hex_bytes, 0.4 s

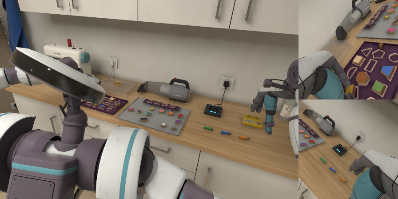R 437 389 596, 0 100 0, 16 0 99, 119, tips 21 -14 152, 30 130 154, 6 130 155. L -343 580 1102, 0 100 0, -80 0 -60, 6, tips 21 -39 153, 24 -76 154, 9 -56 78. Base. Camera 623, 1 48 88, 100 -3 0

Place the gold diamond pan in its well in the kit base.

8008008008008008000008008008008008008008008008007F67FD86C7E780B7E5FFF800800800800800800800800800800800800
